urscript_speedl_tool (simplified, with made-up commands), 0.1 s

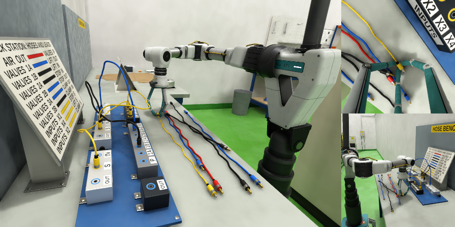R -41 343 907, 0 100 0, -60 0 80, 18, tips 0 -14 199, 14 8 199, -14 8 199. Base. Camera 354, 2 35 94, 100 -6 0

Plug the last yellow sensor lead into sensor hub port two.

speedl(in_tool([0.000, 0.000, 0.000, 0.00, 0.00, 0.00]), a=5)
rq_move(232)
set_thumb([0.000, 0.016, 0.001])
set_index([0.000, 0.000, 0.000])
set_middle([0.000, 0.000, 0.000])
set_base([0.000, 0.000, 0.00])
